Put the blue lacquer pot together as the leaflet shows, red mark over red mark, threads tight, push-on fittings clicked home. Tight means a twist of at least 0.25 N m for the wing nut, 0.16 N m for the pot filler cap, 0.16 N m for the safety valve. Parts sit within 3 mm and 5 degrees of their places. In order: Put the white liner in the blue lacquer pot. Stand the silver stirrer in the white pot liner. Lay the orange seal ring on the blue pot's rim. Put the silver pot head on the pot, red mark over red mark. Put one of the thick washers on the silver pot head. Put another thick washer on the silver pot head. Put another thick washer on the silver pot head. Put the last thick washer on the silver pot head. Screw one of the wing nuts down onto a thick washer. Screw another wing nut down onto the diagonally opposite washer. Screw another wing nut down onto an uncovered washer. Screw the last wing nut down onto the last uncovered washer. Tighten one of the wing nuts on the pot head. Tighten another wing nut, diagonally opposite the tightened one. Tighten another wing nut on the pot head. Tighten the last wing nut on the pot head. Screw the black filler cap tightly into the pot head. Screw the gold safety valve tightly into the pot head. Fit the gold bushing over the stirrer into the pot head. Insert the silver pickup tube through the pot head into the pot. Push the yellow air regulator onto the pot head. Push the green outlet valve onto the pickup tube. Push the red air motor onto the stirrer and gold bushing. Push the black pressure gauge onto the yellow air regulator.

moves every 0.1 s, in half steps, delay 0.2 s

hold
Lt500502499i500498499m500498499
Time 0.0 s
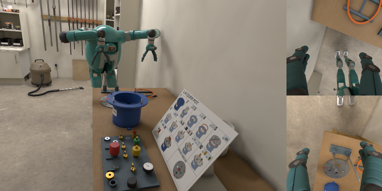C521 R421585632500600501585500553126t500425646i512574647m488574647e348540637 L525576672500600501415500447126t500575645i512426647m488426647e538520745

Lt500510494i500490495m500490495
Lt500519488i500480489m500480489
Lt500523483i500476484m500476484
Lt500518485i500480486m500480486
hold
Li500495496m500495496
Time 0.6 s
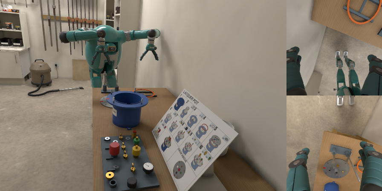C521 R421585632500600501585500553126t500425646i512574647m488574647e348540637 L525576672500600501415500447126t500598630i512403633m488403633e538520745

hold
Rt500501500i500499500m500499500 Lt500499501i500501500m500501500
R497498499500498500500t500509500i500491500m500491500 L500498500500498500500t500491508i500510506m500510506
R495492498500492500500t500512500i500488500m500488500 L497496499500492500500t500488510i500513508m500513508
R488484497500484500500t500511500i500489500m500489500 L493492499500482500500t500488510i500513509m500513509
R478474495500474500500t500508499i500490499m500490499 L490488498500474500500t500488509i500511508m500511508
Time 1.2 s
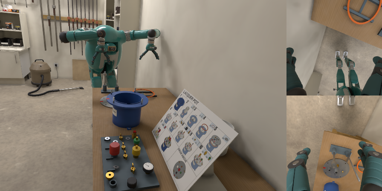C521 R420585632500600501583500555115t500433646i512565647m488565647e347539637 L525576672500600500417500445126t500595632i512406634m488406634e537520745

R470464492500462500500t500507500i500489500m500489500 L486484498500464500500t500489508i500513509m500512508
R462456489500454500500t500506500i500489500m500489500 L483480497500454500500t500488507i500514508m500514508
R457450489500450500500t500506500i500495500m500495500e462454513 L482476495500450500500t500488506i500515506m500514506
R457448489500446500500t500507500i500496500m500496500e463450515 L482476495500448500500t500490504i500514503m500513504
R457448489498446501500t500507500i500497500m500497500 L481476498500448500500t500493502i500511501m500511501
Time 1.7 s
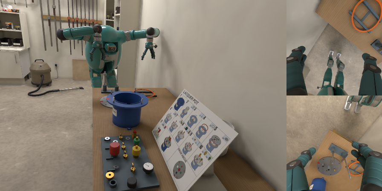C521 R412574630500600501559499581089t500444646i512551647m488551647e340532640 L521571671500600500442500419126t500578644i512425646m488424645e536517744

R457452487498448501500t500506501i500491500m500491500 L481478498500448500500t500495500i500512500m500512500
R462454489500452500500t500500499i500498500m500498500 L482478495500452500500t500496500i500511500m500511500
R467462491500460500500t500500499i500498500m500498500e478468514 L485482496500460500500t500493500i500511500m500511500
R477474493500472500500t500515498i500490499m500490499e482472513 L490486498500472500500t500490500i500511500m500512500
R487482495500482500500t500502500i500502500m500502500e492488506 L496492500500482500500t500490500i500511500m500511500
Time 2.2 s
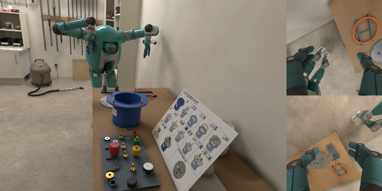C521 R401562627500600500516500599079t500450645i512546647m488546647e331524644 L516565670500600500484500401107t500567646i512443647m488442647e534514742

R493492499500490500500e497492503 L499496498500490500500t500491500i500511500m500511500
R497498499e498498501 Lt500491500i500511500m500512500
Re502498499 Lt500491500i500512500m500512500e499494503
Lt500490500i500512500m500512500
Rt500499500 Lt500490500i500512500m500512500
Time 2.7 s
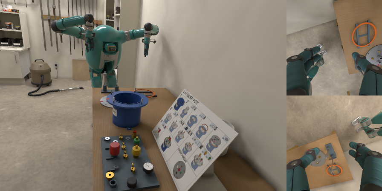C521 R399560626500600500508500600077t500452645i512547647m488547647e330522645 L515565670500600501492501400076t500553646i512460647m488460647e534513742

R501506502501500502500 Lt500490500i500512500m500512500
Lt500491500i500512500m500512500
Lt500489500i500506500m500506500
Lt500488500i500506500m500506500
Lt500488500m500504500
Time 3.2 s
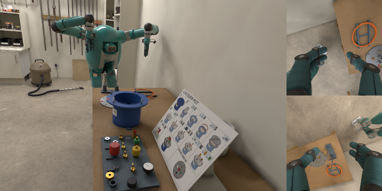C521 R399559626500600500508500600078t500452645i512547647m488547647e330522645 L515564670500600500492500400045t500538646i512476647m488476647e534512742

Lt500487500
Lt500492498i500507498m500507498
Lt500497500i500501500m500501500 B500498501
Lt500498500 B500497502
R497500499 B500496503
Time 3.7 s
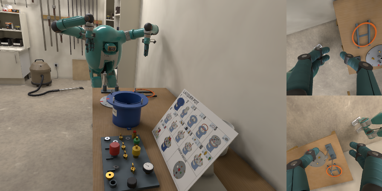C521 R399559626500600500508500600078t500452645i512547647m488547647e330522644 L515564670500600500492500400023t500523645i512482646m488482646e534512742

Lt500498500 B501495504
Li500499500 B501494505
B501493505
B501492505
B501491506
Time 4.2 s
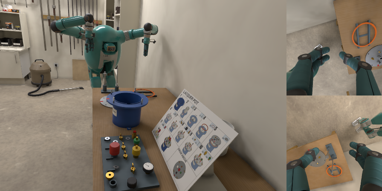C521 R399559624500600500506500600078t500452645i512547647m488547647e329522641 L514564670500600500494500400024t500521646i512480647m488481647e532512742

B500490508
B501489508
B501488509
B501487509
B501486510
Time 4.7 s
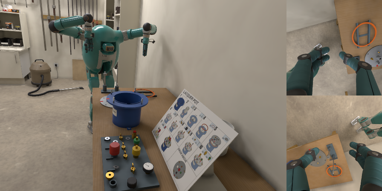C521 R398559621500600500503500600078t500452645i512547647m488547647e328522636 L512564670500600500497500400024t500521646i512480647m488481647e528512742

B502485511
B502485512
B502484512
B501482513
B501481513
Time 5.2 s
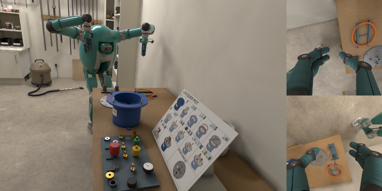C521 R398559615500600500499500600078t500452645i512547647m488547647e327522628 L510564669500600500501500400024t500521646i512480647m488481647e522512742

B502481514
B502480515
B502479516
B502478516
B503477517
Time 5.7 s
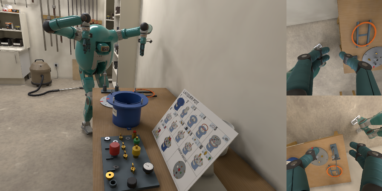C521 R397559608500600500493500600078t500452645i512547647m488547647e326522617 L506564668500600500506500400024t500521646i512480647m488481647e514512742

B503476517
B502475518
B502474519
B503473519
B503473520
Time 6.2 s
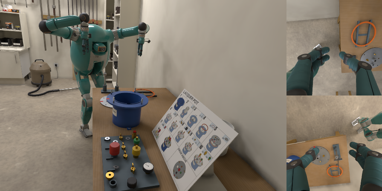C521 R397559600500600500487500599078t500452645i512547647m488547647e325522603 L502564667500600500513500401024t500521646i512480647m488481647e505513741

B503472520
B503472521
B503471522
B503470522
B503469522
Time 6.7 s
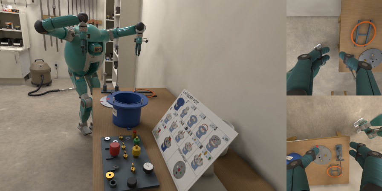C521 R398559590500600500479500598078t500452645i512547647m488547647e326522588 L497564665500600500521500402024t500521646i512480647m488481647e494512739

B503468523
B504468524
B504467524
B504467524
B503466525
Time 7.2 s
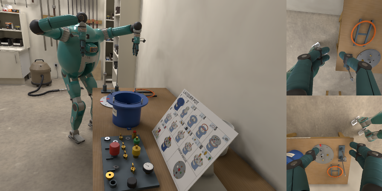C521 R399559579500600500470500596078t500452645i512547647m488547647e328522570 L491564662500600500530500404024t500521646i512480647m488481647e482512736

B503465525
B504465526
B504465526
B504464526
B504463527
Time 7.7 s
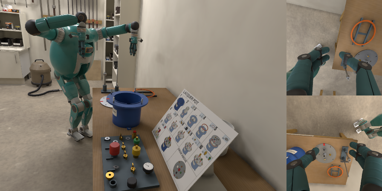C521 R402559567500600500461500592078t500452645i512547647m488547647e332522552 L486564659500600500539500408024t500521646i512480647m488481647e469512731

B504463527
B504462527
B504462528
B505462529
B505461528
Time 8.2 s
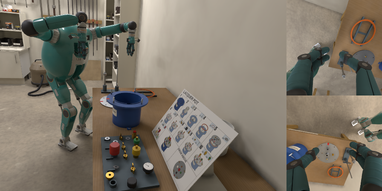C521 R407559554500600500452500588078t500452645i512547647m488547647e339522532 L480564655500600500548500412024t500521646i512480647m488481647e456512725

B504461528
L499500498 B504461529
B504460529
B505460529
B505460530
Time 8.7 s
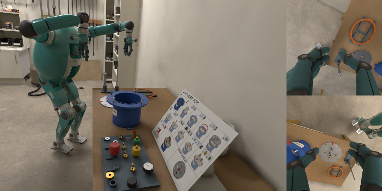C521 R413559542500600500443500582078t500452645i512547647m488547647e348522512 L475564649500600500557500418024t500521646i512480647m488481647e443512717

B505459530
B504459530
B504459530
B505459530
B505459530
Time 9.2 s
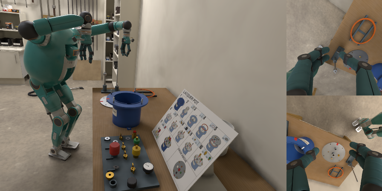C521 R421559529500600500434500575078t500452645i512547647m488547647e359522493 L470564644500600500566500425024t500521646i512480647m488481647e431512707

B505459530
B504459530
B504458530
B505458530
B505459530
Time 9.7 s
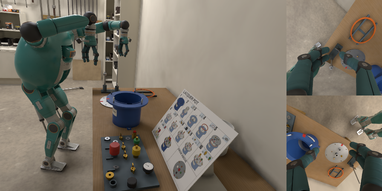C521 R430559518500600500425500567078t500452645i512547647m488547647e373522474 L465564637500600500574500433024t500521646i512480647m488481647e420512695

B505459531
B505459531
B505458530
B504458530
B504459530
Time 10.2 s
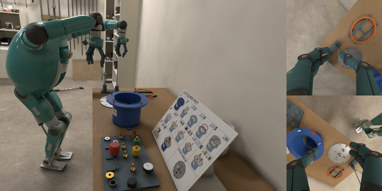C521 R440559508500600500418500558078t500452645i512547647m488547647e389522458 L462564630500600500582500442024t500521646i512480647m488481647e410512683

B505460530
B505459530
B504459530
B504460529
B505460529
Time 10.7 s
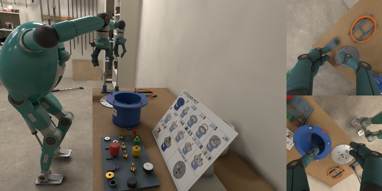C521 R452559499500600500412500548078t500452645i512547647m488547647e407522443 L460564623500600500588500452024t500521646i512480647m488481647e401512669

B505460529
B504460529
B504461529
B504461529
B504462528
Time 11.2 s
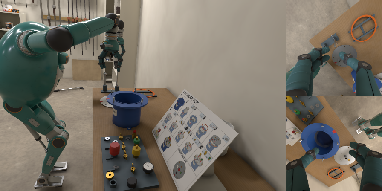C521 R464559491500600500407500538078t500452645i512547647m488547647e425522431 L458564615500600500593500462024t500521646i512480647m488481647e395512655

B505462528
B505462527
B504462527
B504463527
B504464527
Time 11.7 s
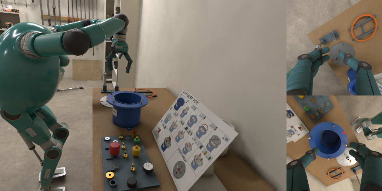C521 R476559486500600500404500528078t500452645i512547647m488547647e444522422 L457564608500600500596500472024t500521646i512480647m488481647e390512641

B504465526
B504465526
B504465525
B503465525
B503466525
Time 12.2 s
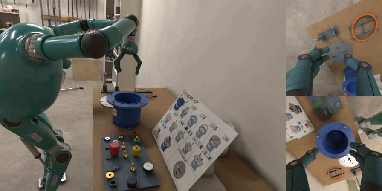C521 R488559482500600500402500518078t500452645i512547647m488547647e463522415 L457564602500600500598500482024t500521646i512480647m488481647e387512628

B504467524
B504468523
B503469523
B503469523
B503470522
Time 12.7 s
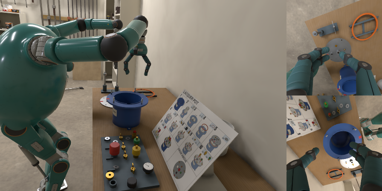C521 R500559479500600500400500509078t500452645i512547647m488547647e480522410 L457564596500600500600500491024t500521646i512480647m488481647e386512615

B503470522
B503471521
B503472521
B503473520
B503473519
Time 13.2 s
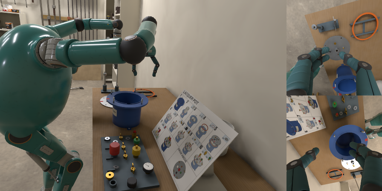C521 R510559477500600500400500501078t500452645i512547647m488547647e496522407 L458564590500600500600500499024t500521646i512480647m488481647e385512603

B503474519
B502475519
B502476518
B502477517
B503478516
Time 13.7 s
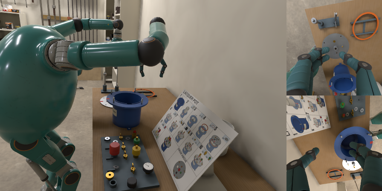C521 R519559476500600500400500493078t500452645i512547647m488547647e510522405 L459564585500600500600500506024t500521646i512480647m488481647e385512593

B502478515
B502479515
B502480515
B502481514
B502482513
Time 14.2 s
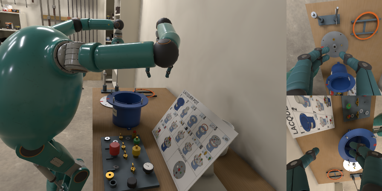C521 R526559476500600500401500488078t500452645i512547647m488547647e522522405 L460564581500600500599500512024t500521646i512480647m488481647e386512585

B502483512
B501484512
B501485511
B501486510
B501487510
